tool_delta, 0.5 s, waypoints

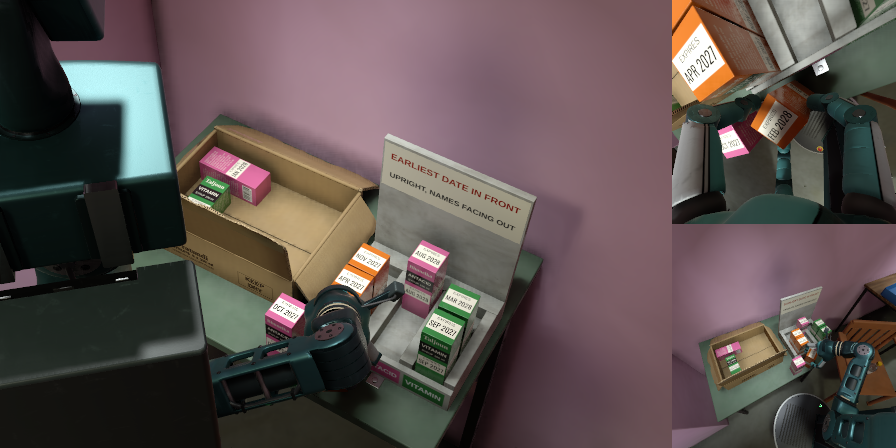R 31 1113 730, 0 94 34, -1 34 -94, 61, tips 0 -39 152, 34 20 153, -33 19 152. Camera 2002, 2 76 65, 100 -3 0

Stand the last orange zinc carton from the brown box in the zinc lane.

R500500500500500500476t500512497i486492496m513493496
